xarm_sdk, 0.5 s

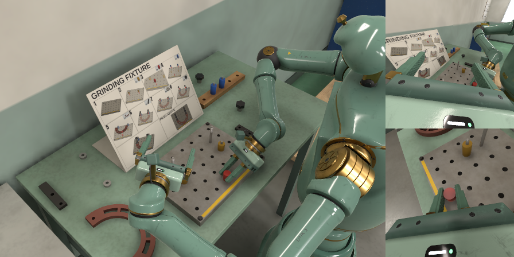R 373 152 55, 42 63 -65, 83 -55 0, 25. L 494 309 283, 23 -97 -7, -96 -22 -16, 110. Base. Camera 192 858 960, 29 -66 -70, -90 -43 3
right.set_servo_cartesian([373.4, 151.7, 54.9, 179.9, -49.7, 56.4])
right.set_gripper_position(191)
left.set_servo_cartesian([494.4, 309.1, 282.6, -113.4, -79.9, -143.5])
left.set_gripper_position(850)
base.move(0.0, 0.0, 0.0)

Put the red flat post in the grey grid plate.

right.set_servo_cartesian([373.9, 151.7, 45.8, 179.9, -49.7, 56.3])
right.set_gripper_position(0)
left.set_servo_cartesian([494.5, 309.1, 282.6, -113.3, -79.8, -143.5])
base.move(0.2, 0.2, 0.0)
